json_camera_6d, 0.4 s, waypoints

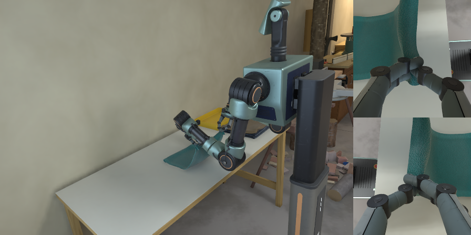R 284 81 1614, -34 94 1, -76 -28 59, 0, tips 0 6 141, 12 -4 143, -12 16 145. L 124 149 1479, 40 60 69, 67 32 -67, 0, tips 0 4 144, 12 8 142, -12 -7 145. Base. Camera 876, -10 -93 -35
{"right": {"position": [0.284, 0.081, 1.614], "rotation": [-0.558, -0.198, -0.806, -0.755, -0.281, 0.592], "gripper": 0.000, "thumb": [0.000, 0.006, 0.141], "index": [0.012, -0.004, 0.143], "middle": [-0.012, 0.016, 0.145]}, "left": {"position": [0.124, 0.149, 1.479], "rotation": [0.618, -0.737, 0.273, 0.674, 0.318, -0.667], "gripper": 0.000, "thumb": [0.000, 0.004, 0.144], "index": [0.012, 0.008, 0.142], "middle": [-0.012, -0.007, 0.145]}, "base": [0.000, 0.000, 0.000]}

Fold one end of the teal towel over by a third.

{"right": {"position": [0.303, 0.120, 1.613], "rotation": [-0.590, -0.189, -0.785, -0.755, -0.215, 0.620], "gripper": 0.000, "thumb": [0.000, 0.026, 0.125], "index": [0.012, -0.021, 0.132], "middle": [-0.012, -0.006, 0.136]}, "left": {"position": [0.143, 0.188, 1.478], "rotation": [0.605, -0.734, 0.308, 0.663, 0.250, -0.706], "gripper": 0.000, "thumb": [0.000, -0.023, 0.125], "index": [0.012, 0.022, 0.132], "middle": [-0.012, 0.015, 0.133]}, "base": [0.000, 0.000, 0.000]}
